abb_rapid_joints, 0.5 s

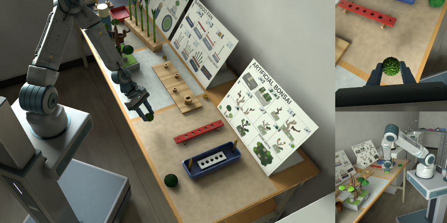R joints -5 51 -49 136 -8 -5 84, 300 -337 66, -13 -58 -81, -97 23 0, 39. Torso joints 515. Base. Camera -539 -732 1214, 60 21 -77, 34 -94 1
MoveAbsJ [-5.3,50.6,-48.8,135.7,-7.7,-4.7,84.0], vmax, fine, tool0;
g_MoveTo 39.2;
Set_torso [514.7];
Set_base [0.0,0.0,0.0];

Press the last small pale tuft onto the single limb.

MoveAbsJ [-19.1,42.1,-53.1,136.4,-12.8,-3.4,76.1], vmax, fine, tool0;
g_MoveTo 0.3;
Set_base [0.1,-0.1,0.0];
